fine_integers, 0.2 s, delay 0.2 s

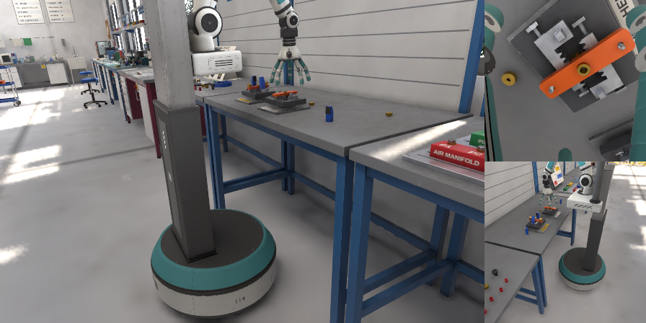R 448 -5 952, 0 -1 -100, -4 100 -1, 158, tips 0 -90 146, 85 -27 146, 52 72 147, -53 73 146, -86 -28 147. Base. Camera -394 -1323 1150, 37 86 -35, 91 -42 -6
44819,-453,95166,-703,31375,-112,15810,0,-9044,14629,8532,-2749,14650,5240,7221,14704,-5275,7264,14644,-8604,-2784,14658,0,0,0

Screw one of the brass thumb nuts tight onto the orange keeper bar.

45958,-728,98033,-1387,31344,11,13708,0,-7427,14675,7193,-2339,14685,4459,6156,14669,-4447,6142,14677,-7204,-2368,14685,8,-1,0
